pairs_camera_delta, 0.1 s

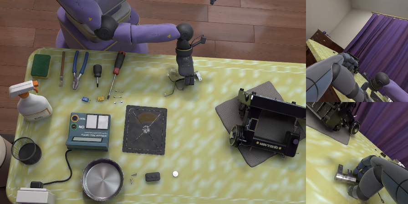R 141 -105 1415, 1 36 93, 8 93 -36, 33, tips 17 16 105, 26 65 106, 7 65 106. L 193 -425 1384, -53 80 -29, -84 -43 33, 83, tips 17 11 104, 26 -92 107, 7 -92 107. Camera 1302, 7 -34 -94

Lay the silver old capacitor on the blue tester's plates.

R: position x=+0 y=+0 z=+2 rotation rx=+0.1 ry=+0.0 rz=+0.0 thumb thumb_x=+0 thumb_y=+0 thumb_z=+0 index index_x=+0 index_y=+0 index_z=+0 middle middle_x=+0 middle_y=+0 middle_z=+0 | L: position x=+0 y=+0 z=+0 rotation rx=+0.0 ry=+0.1 rz=+0.0
